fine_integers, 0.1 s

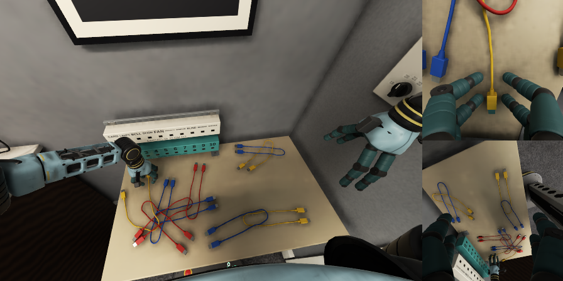R 283 -370 1120, 6 16 -98, -94 34 0, 112, tips 19 -66 131, 19 66 131, -19 66 131, -19 -66 131. L 485 211 798, -1 0 -100, -7 100 0, 27, tips 19 22 131, 19 -21 131, -19 -22 131, -19 21 131. Base. Camera 128 -14 1449, 63 -11 -77, -17 -99 0
28267,-37032,111983,-17165,24553,1510,11170,1858,-6588,13081,1857,6589,13104,-1857,6642,13110,-1857,-6640,13100,48495,21124,79827,1112,-31339,33,2658,1887,2171,13092,1857,-2107,13127,-1857,-2175,13092,-1857,2143,13115,0,0,0

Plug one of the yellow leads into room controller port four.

28258,-37020,111987,-17169,24561,1513,11170,1858,-6583,13085,1857,6604,13063,-1857,6599,13063,-1857,-6602,13064,48405,21106,79789,1081,-31352,38,2443,1887,1931,13094,1857,-1874,13131,-1857,-1930,13089,-1857,1898,13112,-17,-3,0
